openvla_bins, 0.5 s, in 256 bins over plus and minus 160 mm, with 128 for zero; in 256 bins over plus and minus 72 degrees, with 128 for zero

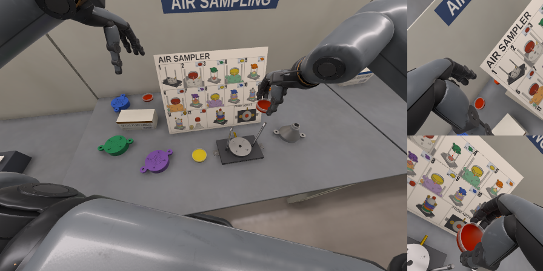R 198 -101 431, 1 58 82, -6 -81 58, 51, tips 17 13 124, 27 80 125, 6 81 125, -14 42 56. L -226 -231 411, 0 58 81, -20 80 -57, 96, tips 17 13 122, 29 -106 123, 6 -107 125, -18 -107 121. Base. Camera 497, 0 -58 -81

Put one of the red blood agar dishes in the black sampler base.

89 192 156 128 123 121 96 128 128 128 128 128 128 128 128 128 128 128 128 128 128 128 128 128 128 255 128 128 128 128 128 128 128 128 128 128 128 128 128 128 128
